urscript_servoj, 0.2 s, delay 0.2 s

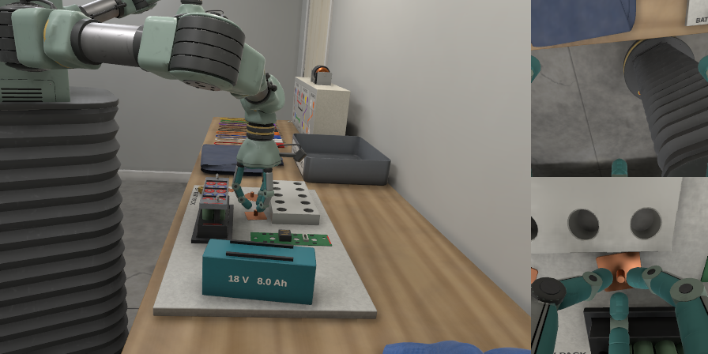R joints 92 57 -109 108 -120 87 -8, 455 -321 46, 0 0 -100, -82 -57 0, 17, tips 0 -16 147, 14 8 147, -15 8 147. L joints 114 28 -87 102 -109 124 -56, 440 103 330, 0 0 -100, 0 -100 0, 142, tips 0 82 147, 71 -41 147, -71 -41 147. Torso joints 396. Base. Camera 60 -1074 379, 46 83 -30, 88 -47 6
servoj([1.6040, 1.0008, -1.9040, 1.8862, -2.0926, 1.5104, -0.1470]) # right
rq_move(225) # right
set_thumb([0.000, -0.016, 0.147]) # right
set_index([0.014, 0.008, 0.147]) # right
set_middle([-0.015, 0.008, 0.147]) # right
servoj([1.9960, 0.4921, -1.5125, 1.7834, -1.8968, 2.1563, -0.9819]) # left
rq_move(0) # left
set_thumb([0.000, 0.082, 0.147]) # left
set_index([0.071, -0.041, 0.147]) # left
set_middle([-0.071, -0.041, 0.147]) # left
set_torso([0.396])
set_base([0.000, 0.000, 0.0000])

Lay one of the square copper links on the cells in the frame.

servoj([1.5733, 0.9947, -1.9048, 1.8739, -2.1040, 1.4833, -0.1357]) # right
set_base([0.000, 0.000, 0.0002])
